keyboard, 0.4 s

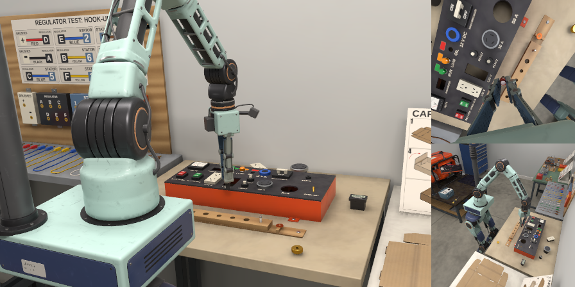R 4 440 1194, 0 100 0, 27 0 -96, 15. Base. Camera 560, -2 28 96, 100 6 0

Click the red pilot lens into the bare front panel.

> d49 r14 w90 e7 x8
